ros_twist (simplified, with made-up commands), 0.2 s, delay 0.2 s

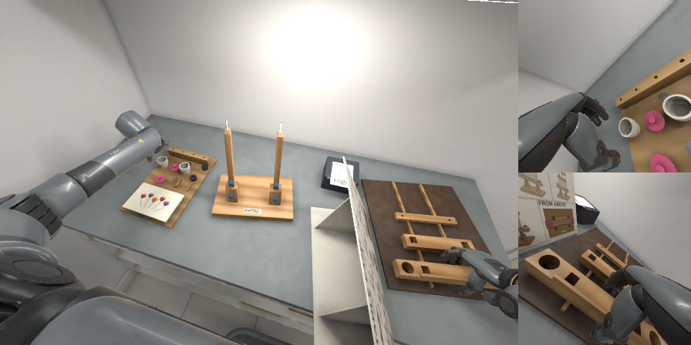R 464 -433 43, -1 0 -100, 98 19 -1, 60, tips 17 8 124, 27 84 125, 6 85 125, -16 85 121. L 590 599 99, -13 27 -95, -94 -33 4, 56, tips 17 -11 123, 27 -83 124, 6 -83 125, -13 -40 66. Base. Head 17 49. Camera 125 23 685, 63 20 -75, 30 -95 0

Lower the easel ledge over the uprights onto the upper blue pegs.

right_twist: {linear: {x: 0.000, y: 0.000, z: 0.000}, angular: {x: 0.00, y: 0.00, z: 0.00}}
right_gripper: {position: 0.051}
right_thumb: {thumb_x: 0.000, thumb_y: 0.025, thumb_z: 0.000}
right_index: {index_x: 0.001, index_y: -0.025, index_z: 0.000}
right_middle: {middle_x: 0.000, middle_y: -0.024, middle_z: 0.000}
right_ring: {ring_x: -0.001, ring_y: -0.024, ring_z: 0.001}
left_twist: {linear: {x: 0.000, y: 0.000, z: 0.000}, angular: {x: 0.00, y: 0.00, z: 0.00}}
left_gripper: {position: 0.056}
left_thumb: {thumb_x: 0.000, thumb_y: 0.000, thumb_z: 0.000}
left_index: {index_x: 0.000, index_y: 0.000, index_z: 0.000}
left_middle: {middle_x: 0.000, middle_y: 0.000, middle_z: 0.000}
left_ring: {ring_x: 0.000, ring_y: 0.000, ring_z: 0.000}
cmd_vel: {linear: {x: 0.000, y: 0.000}, angular: {z: 0.00}}
head: {pan: 0.00, tilt: 0.00}
